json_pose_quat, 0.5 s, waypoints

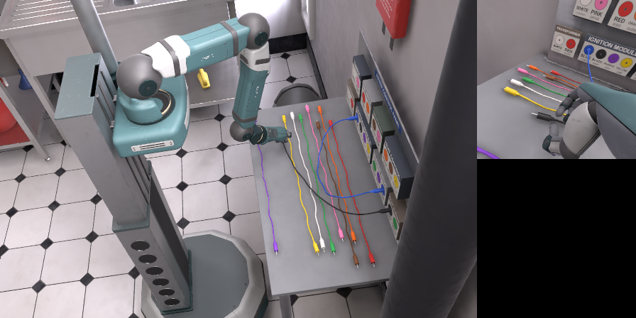R 406 209 30, 2 42 -91, 100 -5 0, 9, tips 17 30 106, 18 64 108, 6 43 74. Camera 324 -976 1359, -4 64 -76, 99 -9 -13
{"arm": {"position": [0.406, 0.209, 0.030], "rotation": [0.148, -0.706, -0.675, -0.157], "gripper": 0.009, "thumb": [0.017, 0.030, 0.106], "index": [0.018, 0.064, 0.108], "middle": [0.006, 0.043, 0.074]}}

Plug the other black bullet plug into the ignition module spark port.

{"arm": {"position": [0.412, 0.217, 0.026], "rotation": [0.150, -0.707, -0.671, -0.163], "gripper": 0.008, "thumb": [0.016, 0.029, 0.107], "index": [0.017, 0.065, 0.108], "middle": [0.006, 0.044, 0.074]}}
